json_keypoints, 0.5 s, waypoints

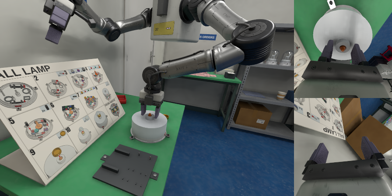R 661 185 403, 35 55 -76, -24 83 50, 94. L 345 319 97, 0 0 -100, -64 77 0, 52. Base. Camera 655 778 380, -49 -79 -36, -86 51 7
{"right": {"points": [619.8, 119.0, 493.9, 674.9, 137.5, 374.4, 647.7, 232.7, 431.0]}, "left": {"points": [344.7, 320.0, 216.8, 321.8, 346.8, 96.7, 367.8, 291.9, 97.0]}, "base": [0.0, 0.0, 0.000]}

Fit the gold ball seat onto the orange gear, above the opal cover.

{"right": {"points": [619.9, 119.2, 493.8, 675.0, 137.7, 374.3, 647.8, 232.9, 430.8]}, "left": {"points": [279.7, 293.3, 230.7, 255.8, 322.0, 110.6, 304.1, 263.8, 110.9]}, "base": [-0.1, -0.1, 0.000]}
